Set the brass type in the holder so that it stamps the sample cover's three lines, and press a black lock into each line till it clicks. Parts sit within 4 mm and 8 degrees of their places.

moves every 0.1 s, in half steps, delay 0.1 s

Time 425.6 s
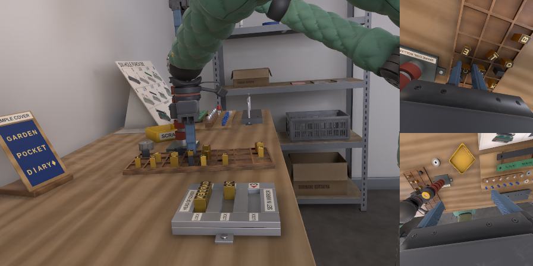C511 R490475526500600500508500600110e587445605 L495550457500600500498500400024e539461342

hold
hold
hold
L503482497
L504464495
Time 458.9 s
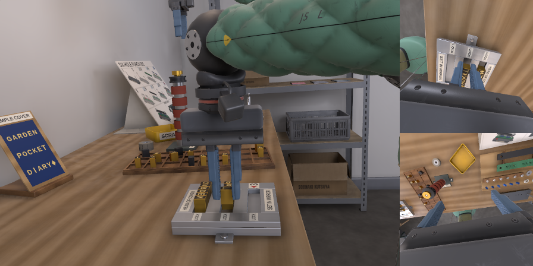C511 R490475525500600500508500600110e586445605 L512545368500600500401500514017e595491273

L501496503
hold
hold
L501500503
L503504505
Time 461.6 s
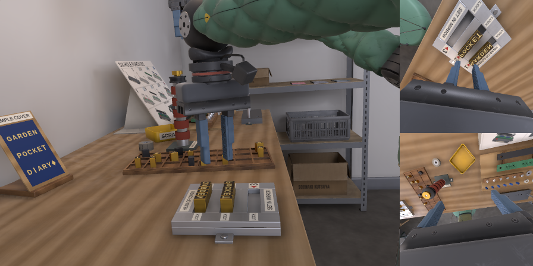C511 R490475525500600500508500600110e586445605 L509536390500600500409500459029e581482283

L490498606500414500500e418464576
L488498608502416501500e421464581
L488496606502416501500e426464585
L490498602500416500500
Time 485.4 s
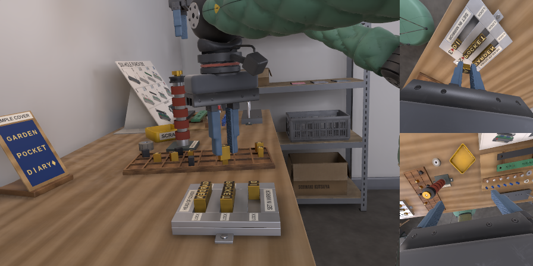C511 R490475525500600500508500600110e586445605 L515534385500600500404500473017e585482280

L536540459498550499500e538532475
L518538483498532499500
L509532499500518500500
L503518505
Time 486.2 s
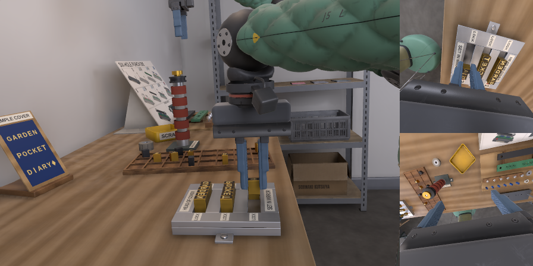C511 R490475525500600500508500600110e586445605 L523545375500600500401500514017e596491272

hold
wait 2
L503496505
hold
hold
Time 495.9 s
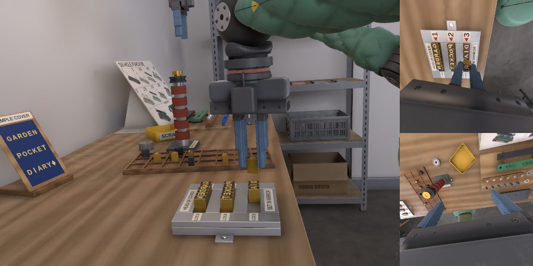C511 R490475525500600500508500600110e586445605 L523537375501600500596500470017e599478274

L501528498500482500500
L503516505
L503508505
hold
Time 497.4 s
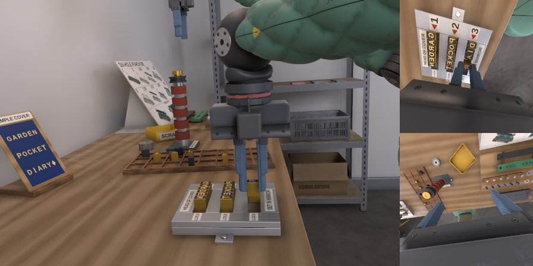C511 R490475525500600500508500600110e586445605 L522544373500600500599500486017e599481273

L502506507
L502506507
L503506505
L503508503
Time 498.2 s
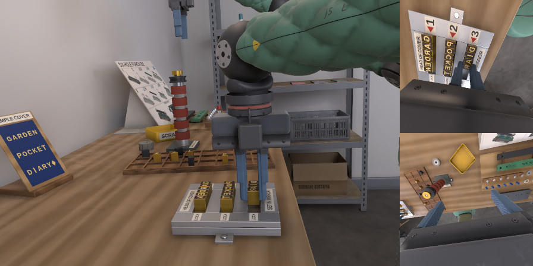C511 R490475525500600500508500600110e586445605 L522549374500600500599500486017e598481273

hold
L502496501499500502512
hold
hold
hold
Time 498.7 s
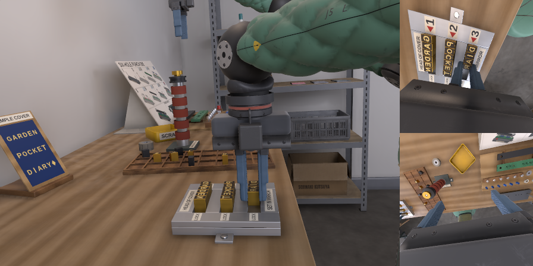C511 R490475525500600500508500600110e586445605 L522549374500600500599500486017e598482273

hold
hold
hold
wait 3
L503482503
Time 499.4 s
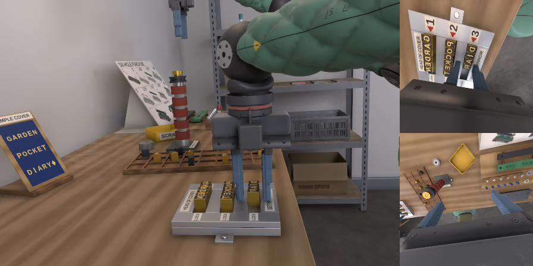C511 R490475525500600500508500600110e586445605 L522549374500600500599500486029e598482273

L503466505500502500500
L494450517500514500500e477470520
L485444533500530500497
L473454556498548499500
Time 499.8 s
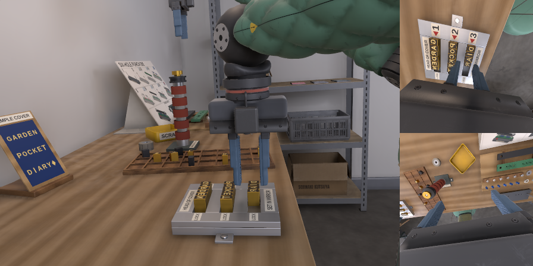C511 R490475525500600500508500600110e586445605 L521541376500600500598500479029e597479274

L466472573498564499500
L458484583500576500500e414462564
L457490585500586500500e415466567
L459494586500588500500e414476571
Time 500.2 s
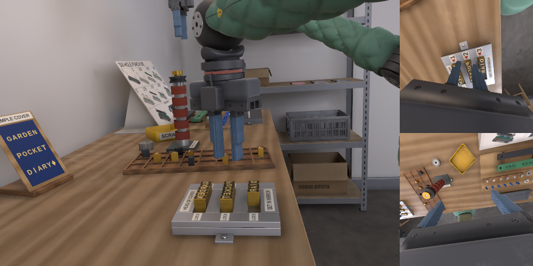C511 R490475525500600500508500600110e586445604 L512536394500600500570499428026e579468288

L459496587500588500500e416484571
L456498589502588501500e416492576
L456498589502588501500e418500576
L457496585499588502500e422504578
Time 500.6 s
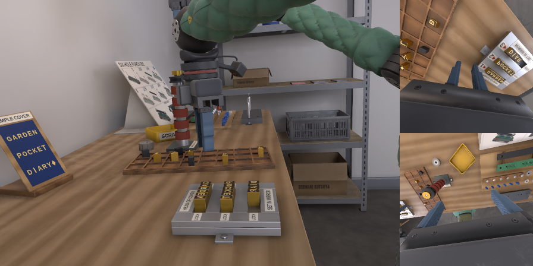C511 R490475525500600500508500600110e586445604 L503536410501600500520500402026e567466299

L457496585499588502500e426504579
L457498587500588500500e426510583
L457498587502588501500e431514583
L458502583502590501500e435520582
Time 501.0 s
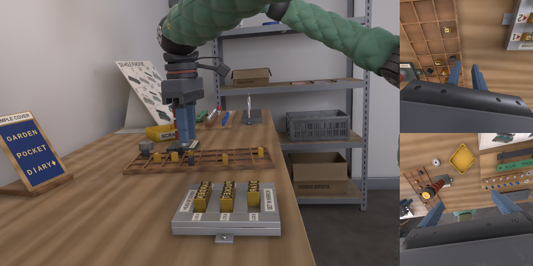C511 R490475526500600500508500600110e586445605 L494536429501600499456500410026e553465315

L461502580499586502500e440522579
L467510569499570502500e447526573
L473518556502552501500e457526560
L483524532502532501500
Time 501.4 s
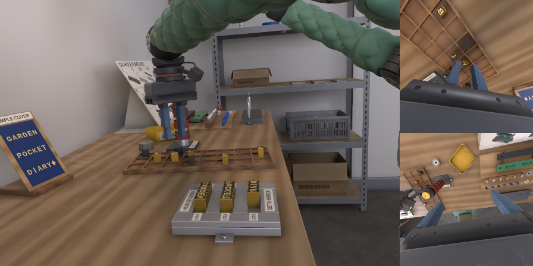C511 R490475526500600500508500600110e587445605 L486538445500600499415500448026e541468331

L494524511499516502500
L501516498499508502500
L503510497
hold
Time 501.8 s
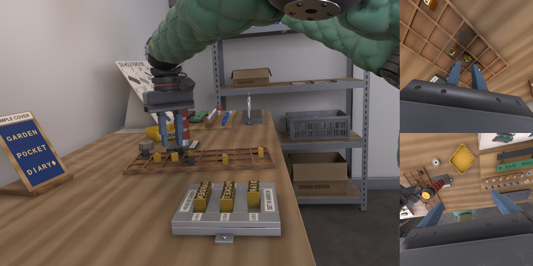C511 R490475526500600500508500600110e587445605 L484543448500600499409499459026e538471335

hold
hold
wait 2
L502498494
hold
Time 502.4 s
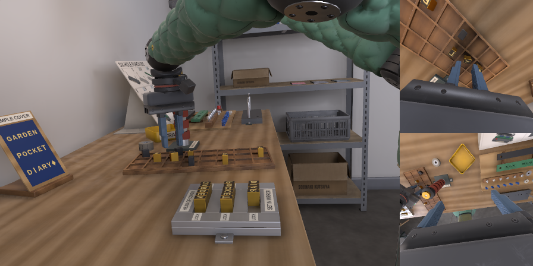C511 R490475526500600500508500600110e587445605 L484543448500600499409499459026e538472335

hold
hold
L501508498
L501520496
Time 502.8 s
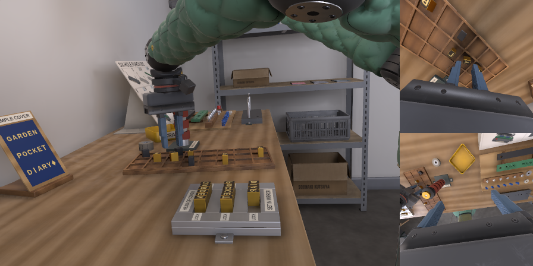C511 R490475526500600500508500600110e587445605 L484544448500600499409499459026e538472334

L503524497
L503520499
L503514499
L503508499
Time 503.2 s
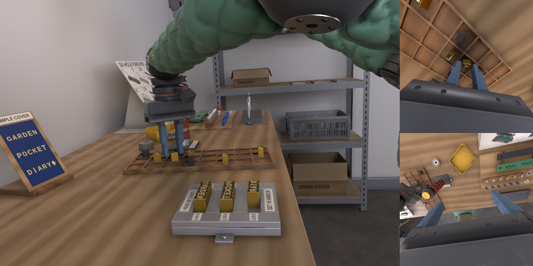C511 R490475526500600500508500600110e587445605 L484549448500600499409499459026e537475334

L503502499503498499500
hold
L501496498500500500500
L501496498499500502474
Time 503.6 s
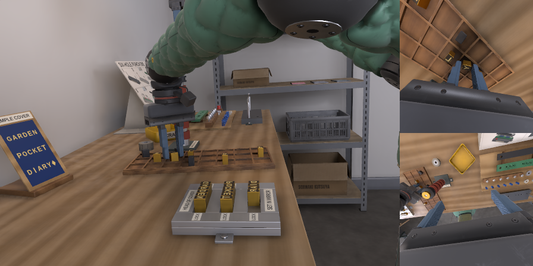C511 R490475526500600500508500600110e587445605 L484550448500600500409500458026e537476334

L503498499500500500500
L503498499
hold
hold
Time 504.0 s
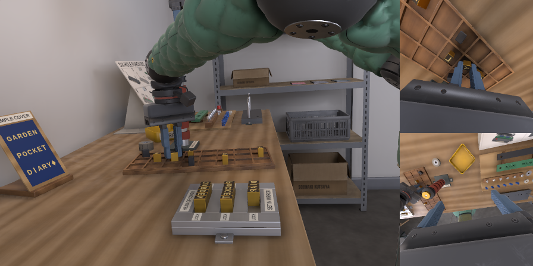C511 R490475526500600500508500600110e587445605 L484550448500600500409500458017e537476334

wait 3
L503482499e497494510
L503464497
L508446490
L511436478500498500500
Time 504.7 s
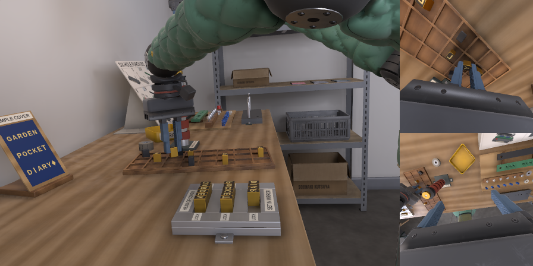C511 R490475526500600500508500600110e587445605 L484545447500600500409500458017e538473334

L523438457500486500500e523480470
L534450435500470500500e535480450
L539466418500450500500e544488437
L543484415500434500500e547496433
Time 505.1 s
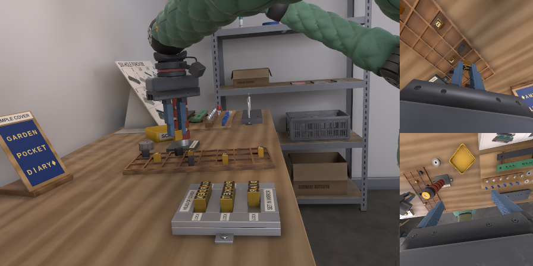C511 R490475526500600500508500600110e587444605 L489534437500600500417500445017e544468326

L543492413500422500500e552498433
L544496411500416500500e553502433
L546498412501412498500e555506434
L546496412501412498500e558504437
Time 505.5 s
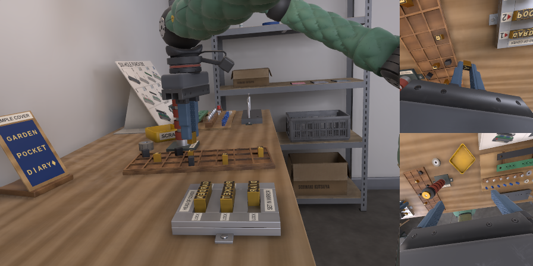C511 R490475526500600500508500600110e586445605 L499533416500600500469500405017e561467305

L543496415500414500500e557510441
L543496415498412499500e559512441
L543498413501412498500e562514445
L543498415500412500500e567518442
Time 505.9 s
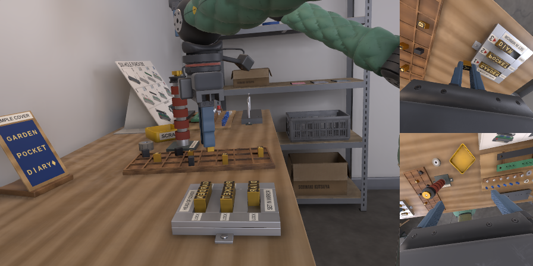C511 R490475525500600500508500600110e586445605 L507533400500600500526500403017e572468294

L542498417500412500500e566524446
L543500415500410500500e567530448
L542506417500414500500e566534452
L540516423498414499500e563536455
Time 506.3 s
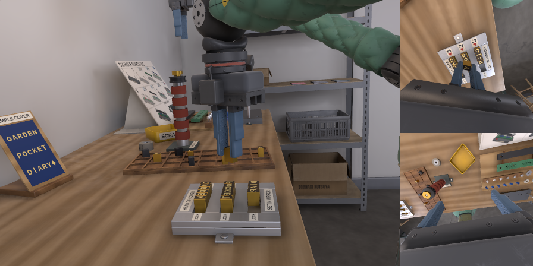C511 R490475525500600500508500600110e586445605 L516534381500600501579501439017e589473281

L532528441498430499500
L523538461501448498500
L514536482500468500500
L507530498500484500500
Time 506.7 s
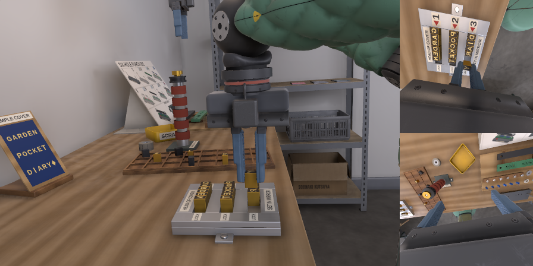C511 R490475525500600500508500600110e586445605 L522542369500600501599500483017e602482271

L503518505
L503506505500498500500
L503500503
hold
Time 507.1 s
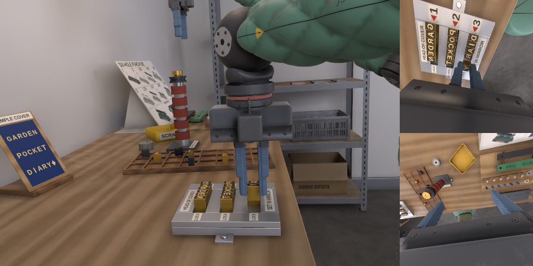C511 R490475525500600500508500600110e586445605 L522545370500600500599500486017e602483271

hold
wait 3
L503496505
L502496507
hold
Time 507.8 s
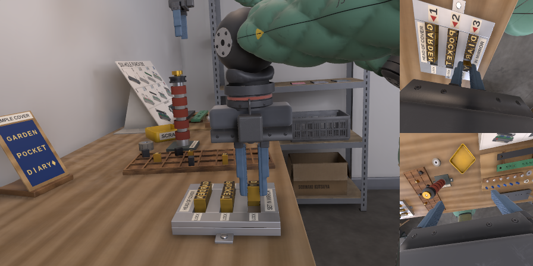C511 R490475525500600500508500600110e586445605 L522545370500600500599500486017e601483272

hold
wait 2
L503502505
L504506506
L503508505
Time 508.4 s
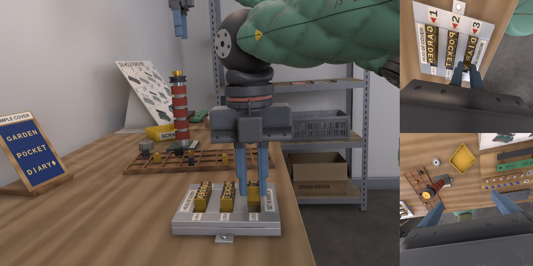C511 R490475525500600500508500600110e586445605 L522546371500600500599500486017e601483272

L501506503
L501506503
L503508503
L503506503
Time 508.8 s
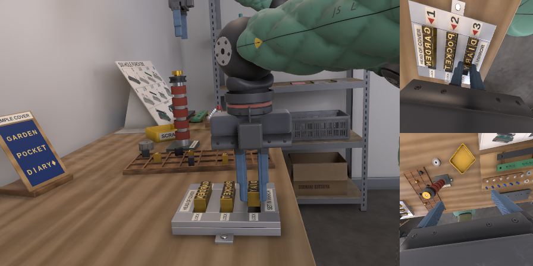C511 R490475525500600500508500600110e586445605 L522548371500600500599500486017e600484272

hold
hold
L501496503500500500512
hold
hold
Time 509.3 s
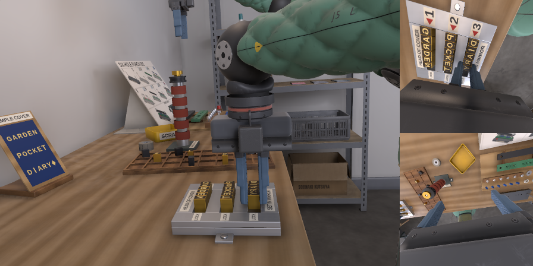C511 R490475525500600500508500600110e586445605 L522549371500600500599500486023e600484272

hold
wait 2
L504482501e491486508
L501466503499502502500
L494452513499514502500
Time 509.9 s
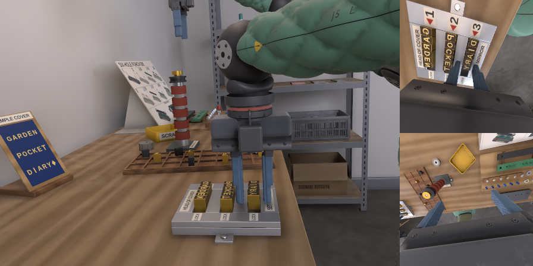C511 R490475525500600500508500600110e586445605 L522548371500600501599500486029e600483272

L487448527498530499500
L474456546498548499500
L464470560500562500500e432458547
L459482567500570500500e426460554
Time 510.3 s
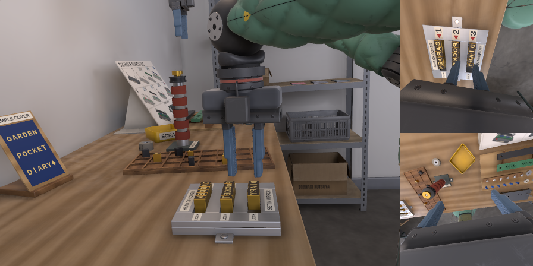C511 R490475525500600500508500600110e586445605 L519538377500600500594500466029e595477276

L459486569500576500500e423470557
L461492569500580500500e422478557
L458494570500580500500e424482557
L458498570500580500500e426486560
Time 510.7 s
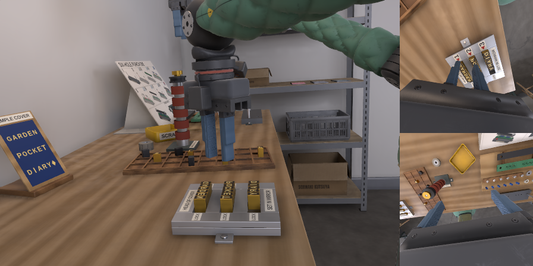C511 R490475525500600500508500600110e586445604 L509536393500600500556500417029e577469290

L457498572500582500500e424494564
L458496570500580500500e429498563
L459496569502578501500e433500562
L459496569501580503500e435502565
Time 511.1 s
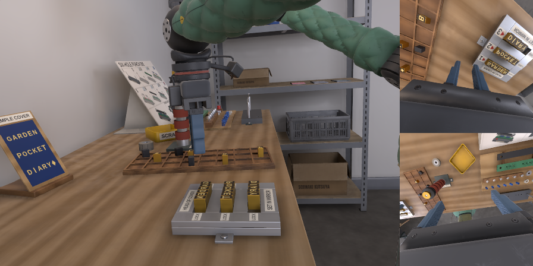C511 R490475525500600500508500600110e586445605 L499536408501600500499500400029e563468302

L459498569499580502500e434506567
L459498569500580500500e435512569
L458498570500580500500e440512569
L459498569499578502500e442518569
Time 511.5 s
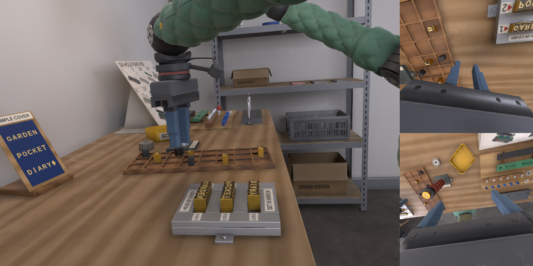C511 R490475526500600500508500600110e586445605 L489536423501600500443500418029e551468316

L459498569501580503500e443520570
L459502569502582501500e445522572
L460504565500578500500e449520572
L464510558499566502500e455522567
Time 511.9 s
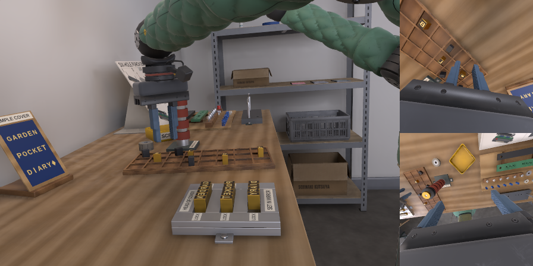C511 R490475526500600500508500600110e587445605 L480537438501600500407500464029e541471330

L470516547501550503500
L483524526500530500500
L495524509500516500500
L503518499
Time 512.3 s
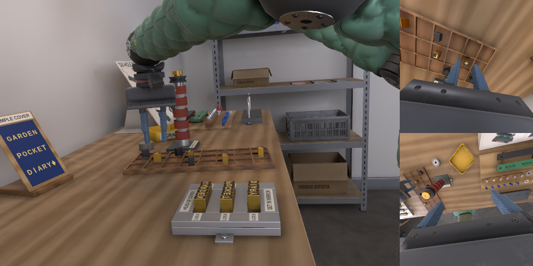C511 R490475526500600500508500600110e587445605 L475540446500600499400500494029e537474336

L503508497
hold
hold
hold
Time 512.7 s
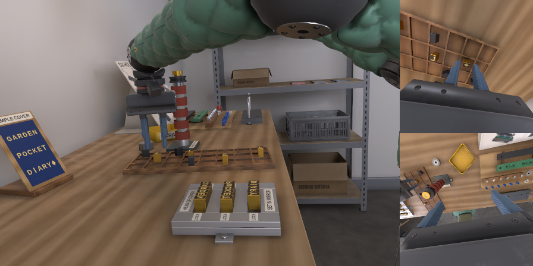C511 R490475526500600500508500600110e587445605 L475543446500600500400500497029e536476336

hold
L501498496
L502498494
L502498494
hold
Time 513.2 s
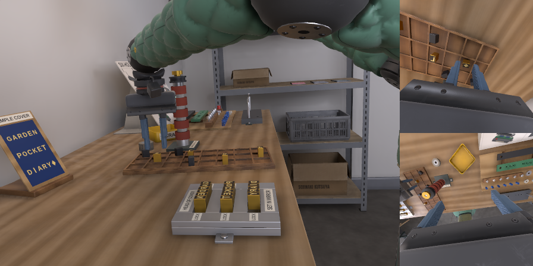C511 R490475526500600500508500600110e587445605 L475544446500600500400500497029e536476336

hold
L503508499500502500500
L503520499
L501524498
L501522498e493512508
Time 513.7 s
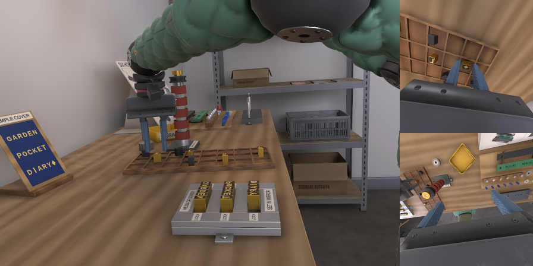C511 R490475526500600500508500600110e587445605 L475546446500600500400500497029e536478336

L503514499e493510508
L504506499
hold
hold
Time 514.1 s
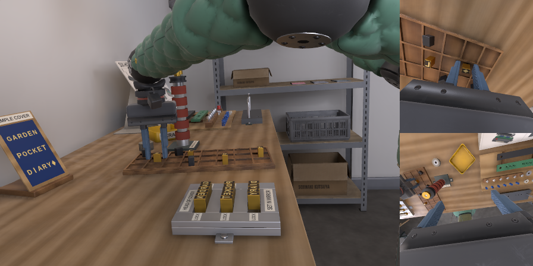C511 R490475526500600500508500600110e587444605 L475550446500600500400500497029e536478336

L501498498502500501471
hold
hold
hold
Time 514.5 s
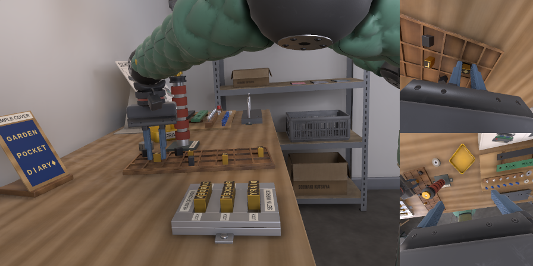C511 R490475526500600500508500600110e587445605 L475550446500600500400500497017e536478335

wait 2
L503480499
L503462497
L509442486
L521432469e516476482
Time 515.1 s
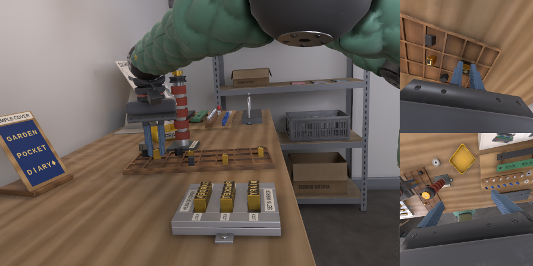C511 R490475526500600500508500600110e587444605 L475545445500600500400500497017e537476334

L539436439500502500500e533480452
L555450411500504500500e548490425
L563472390500506500500e560504408
L568488383500506500500e568514400
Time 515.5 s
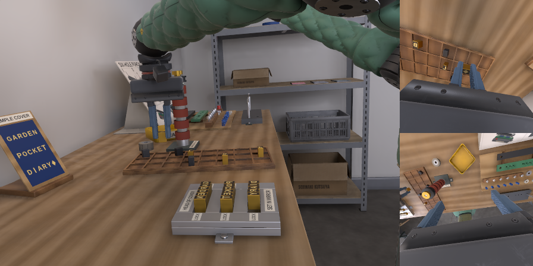C511 R490475526500600500508500600110e587444605 L482534434500600500400500499017e545472323

L570496382501506498500e572524402
L570498382499506497500e578528403
L570498384498506499500e582530411
L570498384498506499500e587534413
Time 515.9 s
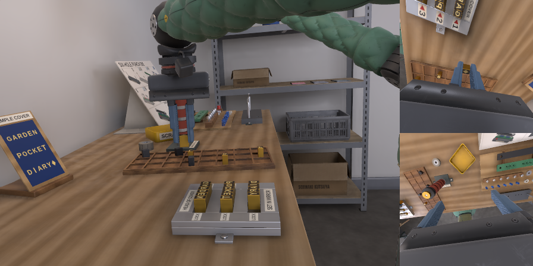C511 R490475525500600500508500600110e587445605 L498533406499600500400499504017e567477295

L570498384e592536419
L567500385501504498500e596540424
L563508390501506498500e596546431
L561516398498506499500e594546438
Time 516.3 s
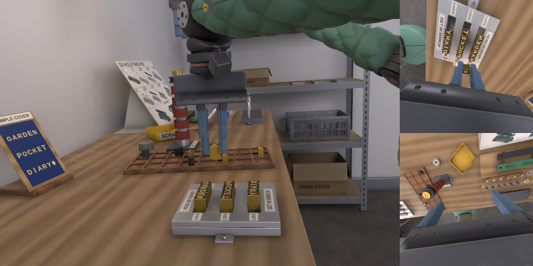C511 R490475525500600500508500600110e586445605 L512533381500600501400500508017e590485277

L548530423498506499500e571540458
L536540447498506499500
L518538476498506499500
L507530498500504500500
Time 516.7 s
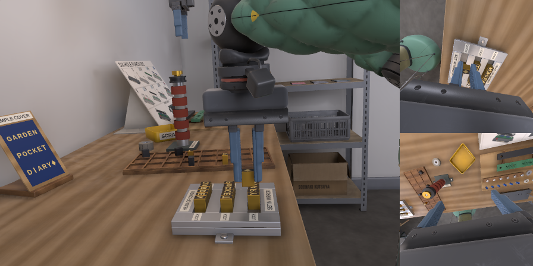C511 R491475525500600500508500600110e586445605 L521540366500600501401500512017e602492270

L503520505500502500500
L503508505
hold
hold
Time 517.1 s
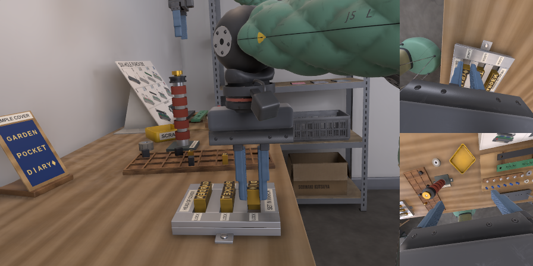C511 R490475525500600500508500600110e586445605 L521545366500600500401500514017e603494269

L502496501
hold
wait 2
L501496503
L503496505
